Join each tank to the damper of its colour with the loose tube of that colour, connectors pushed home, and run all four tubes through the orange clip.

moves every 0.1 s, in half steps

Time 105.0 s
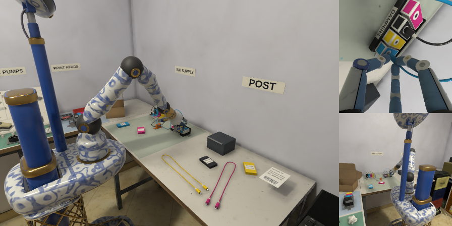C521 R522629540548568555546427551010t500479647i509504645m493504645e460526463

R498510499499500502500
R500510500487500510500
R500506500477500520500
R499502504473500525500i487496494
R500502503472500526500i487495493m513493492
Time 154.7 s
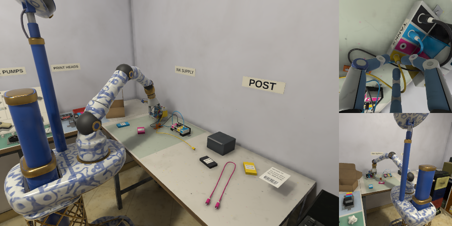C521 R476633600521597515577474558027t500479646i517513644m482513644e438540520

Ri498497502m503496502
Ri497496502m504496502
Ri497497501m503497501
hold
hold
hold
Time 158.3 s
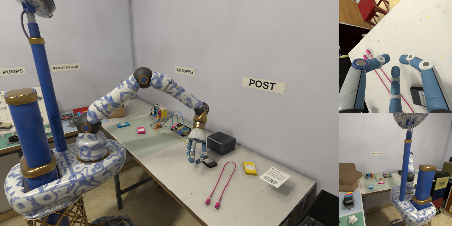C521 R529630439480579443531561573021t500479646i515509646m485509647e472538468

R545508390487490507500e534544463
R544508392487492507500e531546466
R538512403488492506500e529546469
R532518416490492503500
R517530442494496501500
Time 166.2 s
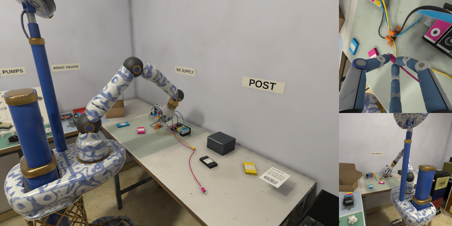C521 R489626552464582544550557435011t500479646i508504645m491505645e457528484

R473536537492500491500
R485518519495500493500
R495506506
hold
hold
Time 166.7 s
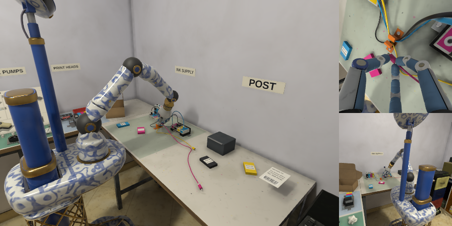C521 R485631557469586541553551433011t500479646i508504645m491505645e456529489

R490502515505500504500
R480506532509502507500
R476508544513504510500
R472510549514504511500
R471508553514502511500
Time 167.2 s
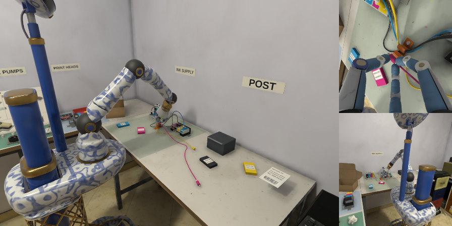C521 R480633566464580548548560436011t500479646i508504645m491505645e458532490

R475506554514502511500
R478508551514504511500
R480516545514504511500
R487528530511502509500
R495538513
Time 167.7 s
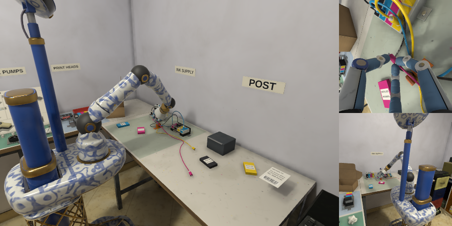C521 R474637579458570558540571443011t500479646i508504645m491505645e464539494

R499536504
R499526502
R497514498501488498500
R494504495501472498500
R492502494500466500500
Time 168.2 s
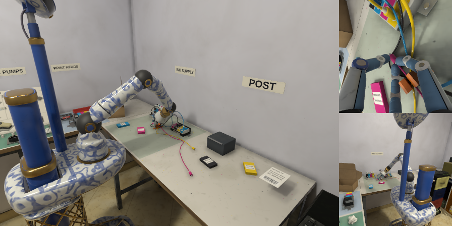C521 R473643579453569554546572448011t500479646i508504645m491505645e467545496

R493502492500466500500
R493500492500466500500
R493500492500464500500
R495500491500466500500
R496500492500470500500
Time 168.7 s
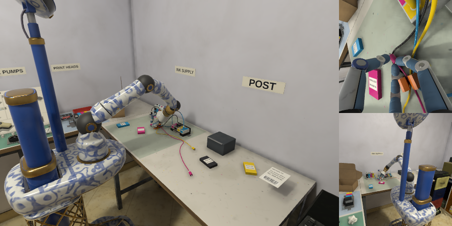C521 R471643576438569537560572465011t500479646i508504645m491505645e469552501

R498500496500482500500
hold
hold
hold
hold
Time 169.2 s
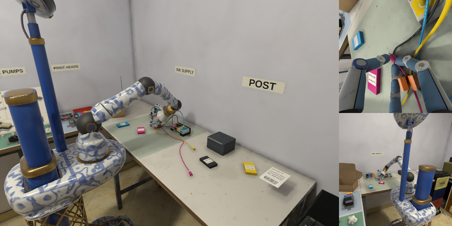C521 R471643576435569532563572470011t500479646i508504645m491505645e469555503

R482490504497508500500
R461480508497516500500
R440480519498522499500
R429488533500528500500
R427492547500534500500
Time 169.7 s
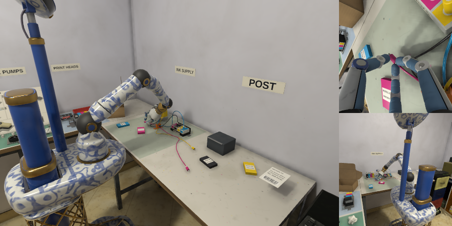C521 R458640582442570542556572458011t500479646i508504645m491505645e463545502

R430494560500536500500
R437494570500536500500
R444496578500534500500
R448494579500530500500
R452492581503526500500
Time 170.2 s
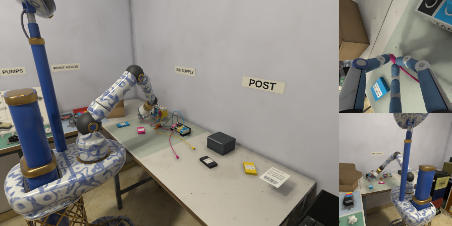C521 R443638602458570557541571443011t500479646i508504645m491505645e454540507

R465488584503526500500
R479484582501528498500
R489482570501526498500
R494484556501520498500
R500490533502512501500
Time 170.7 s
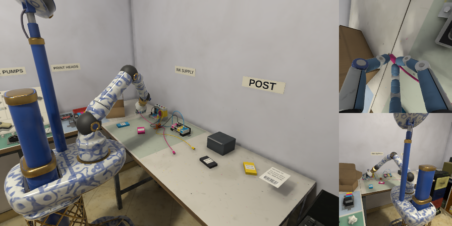C521 R439635621471570565528571436011t500479646i508504645m491505645e445541516

R499496512
R502498501501502498500
hold
hold
R496500518
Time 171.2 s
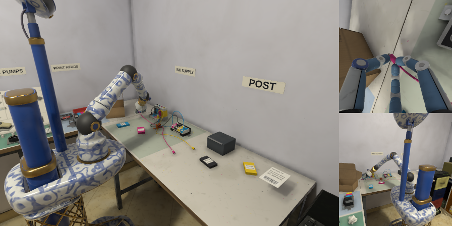C521 R439635622472570566527572436011t500479646i508504645m491505645e444541517

R490502535500502500500
R485504552500504500500
R483502560500504500500
R482500565500504500500
R484500566500506500500
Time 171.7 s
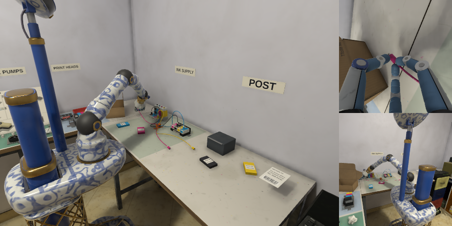C521 R435635637473570566525571434011t500479646i508504645m491505645e437548527

R486500563
R487500559503504500500
R490502548503504500500
R493500538501504498500
R497500520
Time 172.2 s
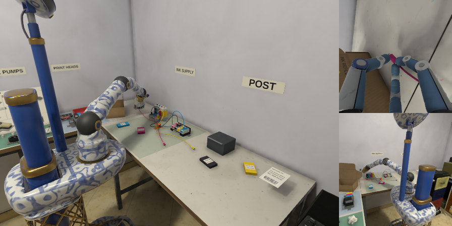C521 R433636650476570567524571434011t500479646i508504645m491505645e429559535

R498500506
R502498501502502501500
hold
hold
R510486475
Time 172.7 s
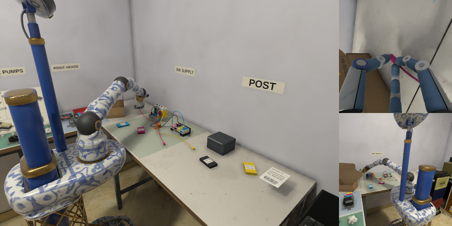C521 R433636650476570567523571434011t500479646i508504645m491505645e428560536

R519474449500498497500
R524470440497492488500
R520472445490486477500
R514478453487480467500
R511480460485476461500
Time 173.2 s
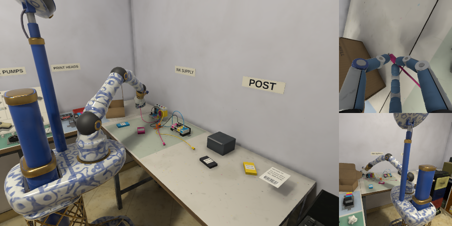C521 R438629636483578561543561434011t500479646i508504645m491505645e428545528

R511486466485474458500
R509488469485474458500
R509490469485474458500
R508492471485472458500
R507494472485472458500
